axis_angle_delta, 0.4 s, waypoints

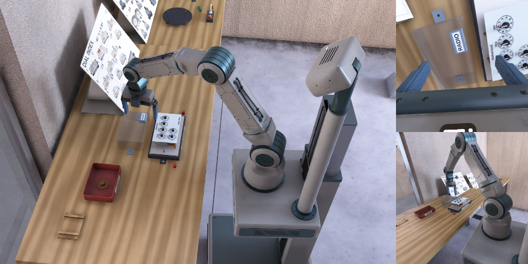R 535 -208 119, -2 0 -100, -97 25 2, 110. Base. Camera 309 1080 1489, 0 -66 -75, -100 -2 2

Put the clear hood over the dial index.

position: 3.0 -1.8 -2.2; rotation: 0.00 -0.02 1.00 10.0
base: 0.0 0.0 0.0
